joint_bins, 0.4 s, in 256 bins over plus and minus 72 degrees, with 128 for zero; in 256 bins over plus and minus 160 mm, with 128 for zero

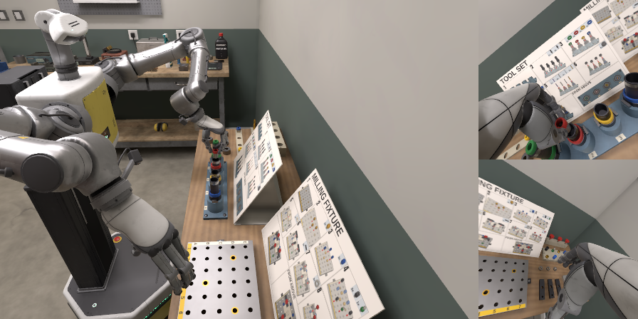R joints 46 133 -61 109 -82 44 -141, 413 -617 294, 0 0 -100, 81 -59 0, 104, tips 9 -10 133, 25 112 135, 7 113 135, -11 113 131. L joints 103 39 -92 116 -118 75 -77, 520 -2 162, 0 0 -100, -100 4 0, 18, tips 16 -34 134, 25 -67 136, 7 -67 136, -11 -61 131. Torso joints 687. Base. Camera 524 -953 735, 8 83 -55, 100 -10 0

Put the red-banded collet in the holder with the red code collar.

128 128 128 128 128 128 128 255 128 128 128 128 128 128 128 128 128 128 128 128 126 127 127 128 125 128 130 7 128 128 128 128 128 128 128 128 128 128 128 128 128 128 128 128
